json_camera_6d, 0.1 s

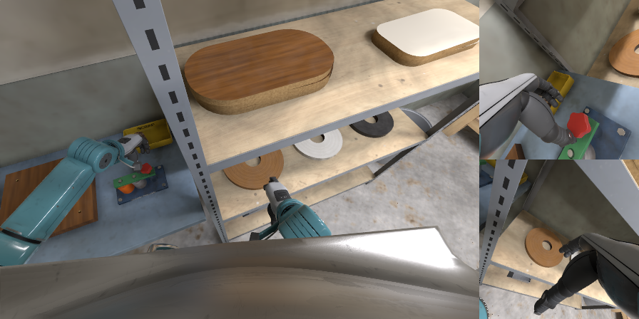R 88 131 588, 0 50 87, -9 -86 49, 96, tips 15 -12 123, 21 106 124, 4 106 125. L -321 -3 701, 0 50 87, -2 87 -50, 59, tips 11 -3 124, 21 -77 125, 4 -77 125. Base. Camera 702, 0 -50 -87
{"right": {"position": [0.088, 0.131, 0.588], "rotation": [-0.996, 0.077, -0.044, -0.089, -0.865, 0.494], "gripper": 0.096, "thumb": [0.015, -0.012, 0.123], "index": [0.021, 0.106, 0.124], "middle": [0.004, 0.106, 0.125]}, "left": {"position": [-0.321, -0.003, 0.701], "rotation": [1.000, 0.015, -0.007, -0.017, 0.866, -0.500], "gripper": 0.059, "thumb": [0.011, -0.003, 0.124], "index": [0.021, -0.077, 0.125], "middle": [0.004, -0.077, 0.125]}, "base": [0.000, 0.000, 0.000]}

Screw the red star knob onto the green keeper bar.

{"right": {"position": [0.088, 0.131, 0.588], "rotation": [-0.996, 0.077, -0.045, -0.089, -0.865, 0.494], "gripper": 0.096, "thumb": [0.015, -0.012, 0.123], "index": [0.021, 0.106, 0.124], "middle": [0.004, 0.106, 0.125]}, "left": {"position": [-0.313, -0.012, 0.705], "rotation": [0.997, -0.068, 0.041, 0.079, 0.868, -0.491], "gripper": 0.044, "thumb": [0.011, -0.019, 0.124], "index": [0.021, -0.078, 0.125], "middle": [0.004, -0.077, 0.125]}, "base": [0.000, 0.000, 0.000]}
